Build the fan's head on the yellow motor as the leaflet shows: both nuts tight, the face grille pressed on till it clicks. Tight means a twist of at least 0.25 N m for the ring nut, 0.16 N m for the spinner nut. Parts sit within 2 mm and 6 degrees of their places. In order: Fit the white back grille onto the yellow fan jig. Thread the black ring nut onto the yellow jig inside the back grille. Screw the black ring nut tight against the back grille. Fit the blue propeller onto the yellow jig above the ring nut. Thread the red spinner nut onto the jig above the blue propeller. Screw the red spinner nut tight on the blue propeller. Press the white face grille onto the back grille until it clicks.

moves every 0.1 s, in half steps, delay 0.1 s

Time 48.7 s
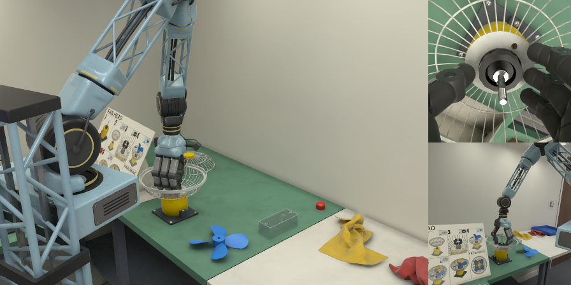C521 R462672608499600496464496407056t500459676i530538678m500539678r470538678e476503555

R500500500500502500500t500505500m500495500
Rt500505500i500495500m500499500r500495500
R500498500500506500500t500501500i500501500m500499500r500501500
R500498500500524500500t500514496i500494499m500491498r500494499
R500500500501550502500t500528490i500487497m500483496r500487497
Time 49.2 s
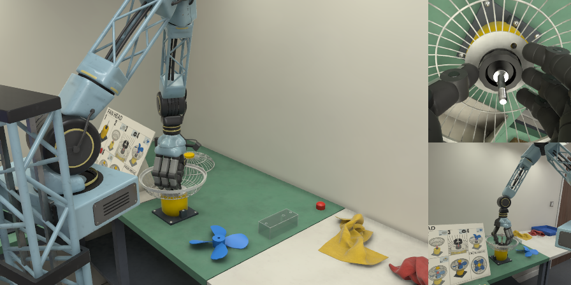C521 R462672608499600496460496408049t500464676i530533678m500536678r470534678e476502555

R500500500501576502500t500537485i500481495m500478494r500481495
R499502496498594501500t500530488i500488496m500479494r500488496e458486518
R498504494498604501500t500523492i500493498m500477495r500493498
R496508495500606500500t500514496i500499501m500485498r500499501
R495508497500604500500t500509498i500502502m500488499r500503502
